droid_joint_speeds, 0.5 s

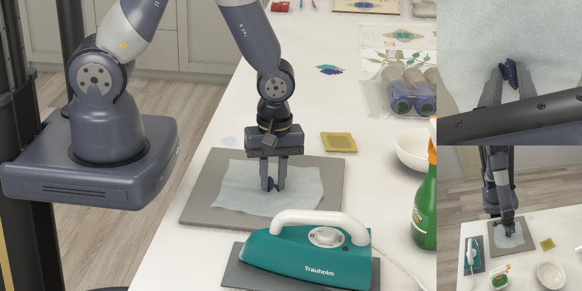R joints -7 40 115 -1 25 80, 386 41 26, 0 -1 -100, -95 -31 0, 23. Torso joints 463. Camera 527 -1145 747, -18 86 -47, 98 20 -1

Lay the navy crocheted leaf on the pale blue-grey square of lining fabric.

[0.01, -0.01, 0.02, 0.04, -0.02, -0.04, 0.59, 0.000]
